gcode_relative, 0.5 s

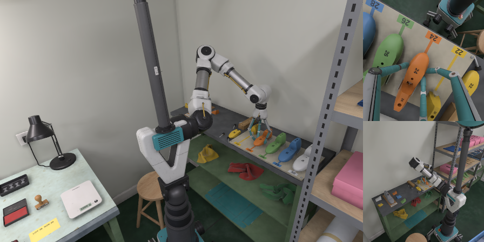R 29 -582 19, -1 4 -100, 99 12 -1, 40, tips 0 -52 200, 13 6 200, -12 6 199. Base. Camera -764 304 813, 78 -39 -49, -49 -87 -9

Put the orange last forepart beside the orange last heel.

G91 G1 X0.0 Y0.0 Z0.0 A0.0 B0.0 C0.0 S56.6
M100 (thumb) 0.0 -28.9 1.0
M100 (index) 15.0 15.1 2.5
M100 (middle) -16.3 16.8 3.1
